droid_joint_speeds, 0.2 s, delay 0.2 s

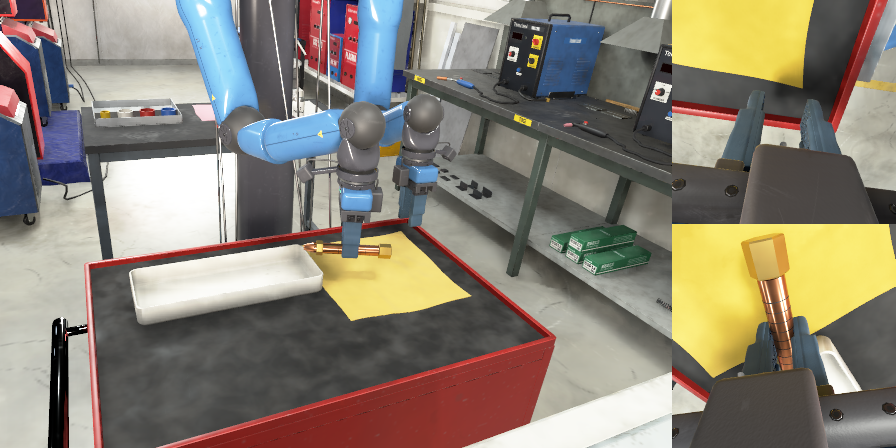R joints -23 21 92 -1 -113 -46, 516 -37 1029, 0 -1 -100, 93 -37 1, 17. L joints -9 -6 121 0 -113 -83, 388 169 1003, 3 -1 -100, -100 3 -3, 33. Torso joints 826. Base. Camera 1248 -419 1485, -81 39 -45, 40 91 7

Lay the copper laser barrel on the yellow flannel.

[-0.29, 0.00, -0.22, -0.01, 0.21, -0.37, 1.00, 0.00, 0.00, 0.00, 0.00, 0.00, 0.00, 0.64, 0.000, 0.000, 0.000, 0.00]
